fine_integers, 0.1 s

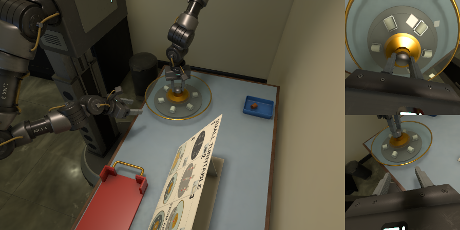R 291 -113 891, 38 71 -59, 88 -47 0, 66. L 403 93 861, 0 0 -100, -87 -49 0, 34. Base. Camera 756 -706 1665, -29 59 -75, 91 41 -3
29076,-11318,89099,-21072,-12602,-10624,6557,40257,9280,86090,27128,-15814,14,3438,0,0,0

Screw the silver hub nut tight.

29068,-11337,89077,-21074,-12597,-10624,6557,40271,9271,86099,22150,-22254,2,2337,-6,-1,0
